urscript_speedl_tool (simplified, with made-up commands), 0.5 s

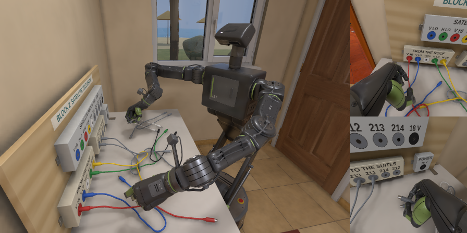R -225 483 854, -14 87 -48, -88 11 46, 0, tips 18 36 105, 19 57 107, 7 45 62, -10 43 56, -22 42 51. L -94 458 392, -34 77 54, 85 0 53, 10, tips 17 -29 106, 17 -65 107, 6 -43 74, -10 -40 66, -21 -39 60. Base. Camera 574, 1 45 89, 100 -3 0

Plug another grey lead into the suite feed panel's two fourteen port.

right: speedl(in_tool([0.084, 0.014, 0.043, -0.44, 0.16, 0.96]), a=5)
right: rq_move(255)
right: set_thumb([-0.004, -0.019, 0.015])
right: set_index([-0.006, 0.016, 0.014])
right: set_middle([0.000, 0.000, 0.000])
right: set_ring([0.000, 0.000, 0.000])
right: set_little([-0.001, 0.000, -0.002])
left: speedl(in_tool([-0.001, 0.000, 0.000, 0.00, 0.00, 0.00]), a=5)
left: rq_move(229)
left: set_thumb([0.000, 0.000, 0.000])
left: set_index([0.000, 0.000, 0.000])
left: set_middle([0.000, 0.000, 0.000])
left: set_ring([0.000, 0.000, 0.000])
left: set_little([0.000, 0.000, 0.000])
set_base([0.000, 0.000, 0.000])
